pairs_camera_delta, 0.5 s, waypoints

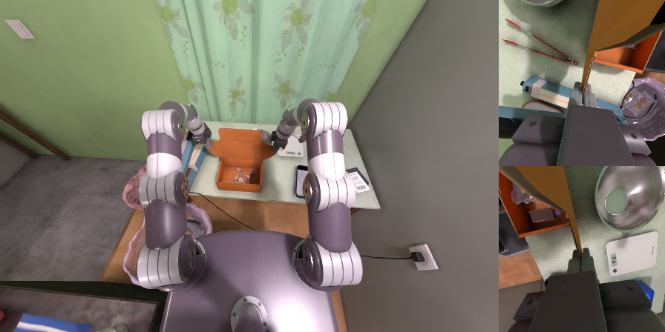R 131 -89 858, -16 45 88, 11 -87 47, 6. L -213 -107 874, 18 49 85, -4 87 -49, 7. Base. Head 0 55. Camera 1572, 0 -57 -82

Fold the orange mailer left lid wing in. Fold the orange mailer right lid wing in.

R: position x=-8 y=+22 z=-15 rotation rx=+0.2 ry=+11.2 rz=+19.0 grip=-1 | L: position x=+3 y=+22 z=-15 rotation rx=+0.0 ry=-10.8 rz=-19.1 grip=-1 | base forward=+0 left=+0 turn_left=+0.0 | head pan=+0.1 tilt=-0.2
